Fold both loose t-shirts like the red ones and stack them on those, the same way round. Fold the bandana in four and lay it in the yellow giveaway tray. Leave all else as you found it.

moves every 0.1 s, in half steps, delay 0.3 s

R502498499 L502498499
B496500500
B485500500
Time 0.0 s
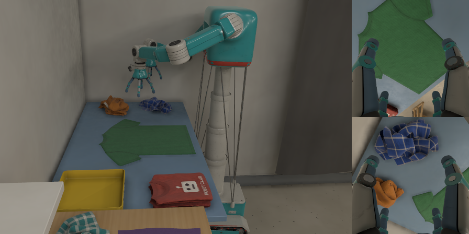C522 R466639748501600500501500400126t500427623i572500623m500572623r428500623e524605787 L459632658499600501499499600126t500573623i573500623m500427623r427500623e509568605

B471500500
B458500500
R511492502 B449500500
B443500500
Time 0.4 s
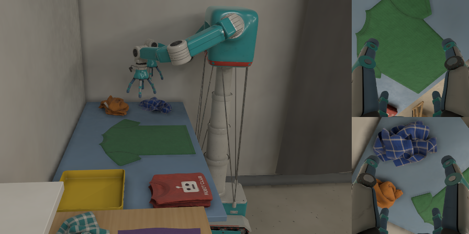C522 R469640748501600500501500400126t500427623i572500623m500572623r428500623e526605787 L463633658500600501499499600126t500573623i573500623m500427623r427500623e512568605

B441500500
B445500500
L501496502 B452500499
B463500499
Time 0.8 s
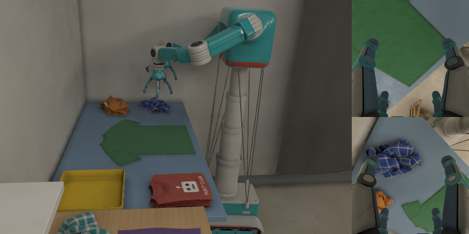C522 R497639749501600500501500400126t500427623i572500623m500572623r428500623e554605788 L490633658499600500499500600126t500573623i573500623m500427623r427500623e539568606

B476500499
B490500500
B498500503
B500500510
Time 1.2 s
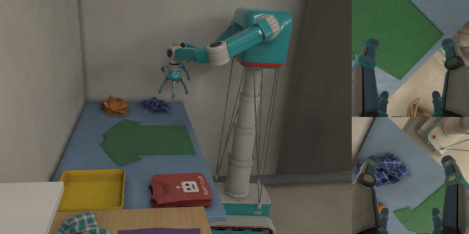C522 R513638749500600500501500400126t500427623i572500623m500572623r428500623e570605788 L507632658499600500499500600126t500573623i573500623m500427623r427500623e555568606

B500500519
B501501526
R506496498 L507496497 B501502531
B501503537
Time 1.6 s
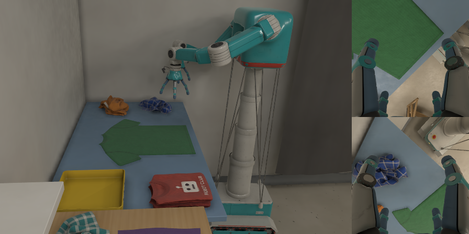C522 R512639747501600500503500400126t500427623i572500623m500572623r428500623e569605787 L507633656500600500497500600126t500573623i573500623m500427623r427500623e558568605

B501503543
R499498498 B500505548
B500506551
R502496499 B500508556
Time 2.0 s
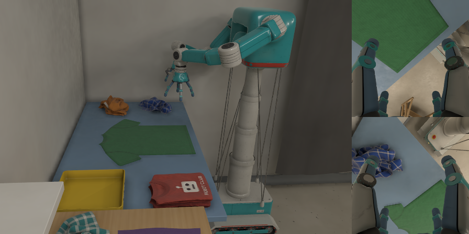C522 R510639737501600500512500401126t500427623i572500623m500572623r428500623e564605783 L514632646499600500488500599126t500573623i573500623m500427623r427500623e566568601

L501498497 B500510561
B500512566
B501514570
R502498499 B501517572
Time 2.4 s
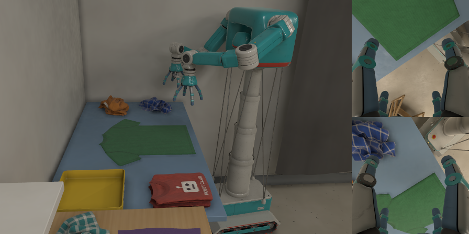C522 R507639720500600501528500404126t500427623i572500623m500572623r428500623e553605774 L526632631499600500472500596126t500573623i573500623m500427623r427500623e584568594

B501519573
L500498500 B502522577
B503524581
B504527579
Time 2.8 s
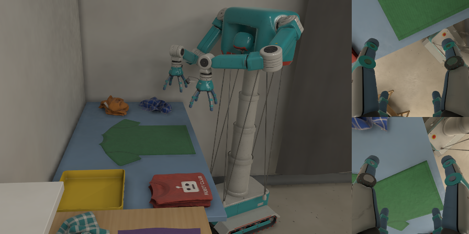C522 R509639694500600501550500413126t500427623i572500623m500572623r428500623e540605756 L548632612499600500450499587126t500573623i573500623m500427623r427500623e616568591

B505529575
R500498500 L500498500 B505532572
B505535564
B504537563
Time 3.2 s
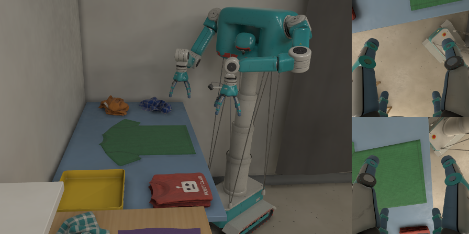C522 R518639664500600501572500431126t500427623i572500623m500572623r428500623e530605733 L578632597499600500428500569126t500573623i573500623m500427623r427500623e650568595

B504540563
B503543560
B503546557
B503548555
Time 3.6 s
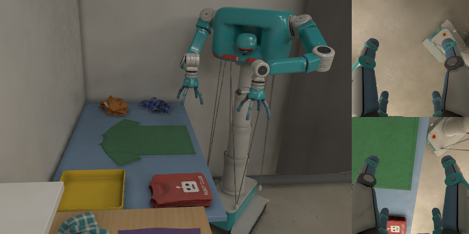C522 R531639640500600501587500451126t500427623i572500623m500572623r428500623e526605709 L606632589499600500413499549126t500573623i573500623m500427623r427500623e676568605

B502550551
B501553549
B501555544
B501558539
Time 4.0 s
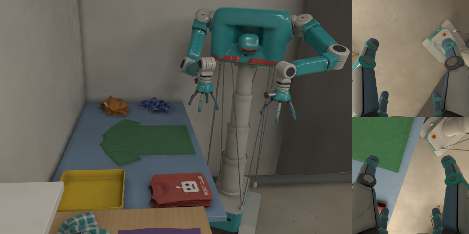C522 R548639620500600501596500472126t500427623i572500623m500572623r428500623e527605687 L633632588499600499404499528126t500573623i573500623m500427623r427500623e697568620

B500560535
B500562531
L500498500 B499564525
B499566519
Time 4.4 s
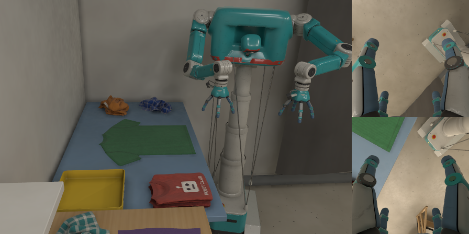C522 R565639607500600501599500490126t500427623i572500623m500572623r428500623e532605669 L654632591499600499401499510126t500573623i573500623m500427623r427500623e712568634

B498567514
B497569508
L498496501 B497570503
B496570508
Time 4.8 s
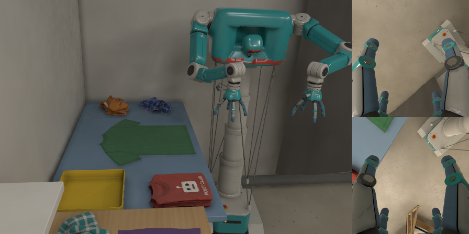C522 R576639601500600501600500501126t500427623i572500623m500572623r428500623e536605659 L667632595499600499400499499126t500573623i573500623m500427623r427500623e718568643

B496571498
B496572487
R494498502 B497572488
L498496505 B498570492
